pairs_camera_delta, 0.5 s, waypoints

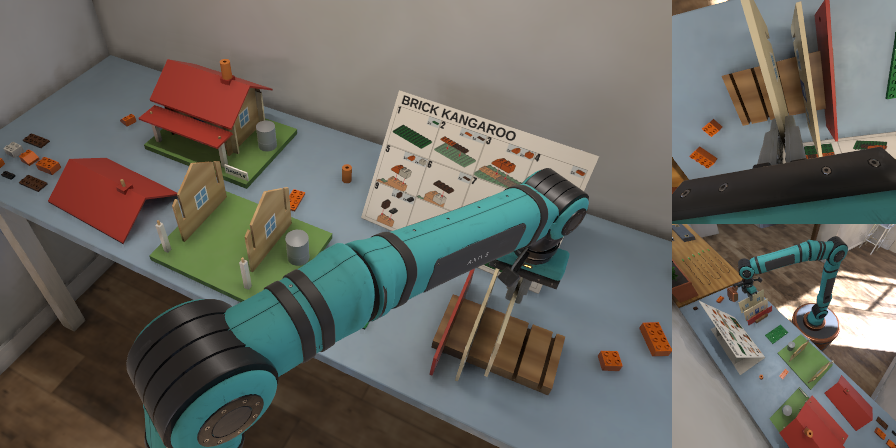R 313 122 1003, 0 67 74, -90 -32 30, 5. Base. Camera 977, 0 -68 -74

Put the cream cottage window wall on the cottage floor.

position x=-81 y=-92 z=-86 rotation rx=-0.1 ry=-0.3 rz=+0.3 grip=-5 | base forward=+0 left=+1 turn_left=-0.1
